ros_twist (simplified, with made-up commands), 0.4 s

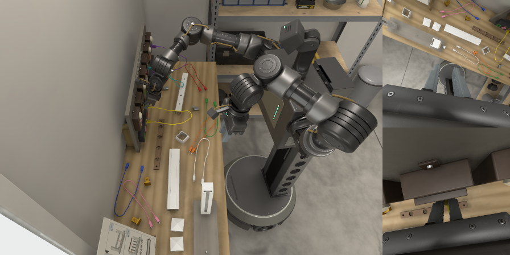R 688 -221 991, 41 -7 -91, -16 -99 0, 12. L 414 249 1334, 20 0 -98, 0 -100 0, 26. Base. Camera 605 750 2101, -9 -58 -81, -99 16 0

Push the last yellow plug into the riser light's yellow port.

right_twist: {linear: {x: 0.000, y: 0.000, z: 0.000}, angular: {x: 0.00, y: 0.00, z: 0.00}}
right_gripper: {position: 0.026}
left_twist: {linear: {x: -0.001, y: 0.003, z: 0.000}, angular: {x: 0.00, y: 0.00, z: 0.00}}
left_gripper: {position: 0.026}
cmd_vel: {linear: {x: -0.001, y: 0.000}, angular: {z: -0.001}}
